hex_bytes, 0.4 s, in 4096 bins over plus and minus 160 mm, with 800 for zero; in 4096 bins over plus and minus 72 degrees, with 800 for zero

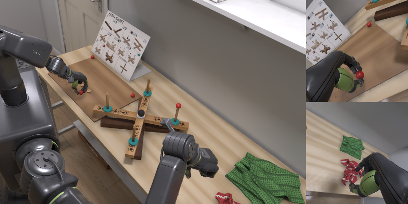R 200 703 458, -1 100 0, 91 1 42, 22, tips 15 21 124, 15 73 125, 7 44 74, -9 40 66, -21 39 59. L -299 939 1070, -1 100 0, -74 -1 -67, 17, tips 15 -30 124, 24 -62 126, 6 -62 125, -10 -41 57, -21 -41 52. Base. Camera 1023, 6 67 74, 100 -9 0

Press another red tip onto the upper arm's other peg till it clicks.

800800800800800800C638008008008008008008008008008008008008008008009597C93E77FB7F3951F807F08097FF8008008008008008007F17E27EF7F77EB7EE800800800
